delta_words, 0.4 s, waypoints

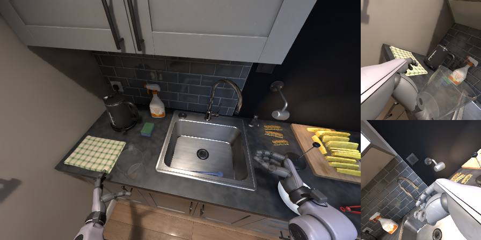R 296 451 244, -75 20 63, 64 0 76, 10, tips 15 34 124, 22 60 126, 5 59 125, -12 60 122, -31 61 109. L -279 620 212, 50 37 78, 84 0 -54, 96, tips 15 36 108, 29 -129 108, 5 -129 109, -19 -130 105, -44 -122 86. Base. Head 12 46. Camera 1615, 0 72 69, 100 0 0

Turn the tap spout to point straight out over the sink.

R right 0 tipaway 0 close 1t500500500i500500499m500500500r500500500l500500500 L right 37 down 7 away 54 tipaway 0t500493506i498510508m500509508r501510508l502509510 B500500500
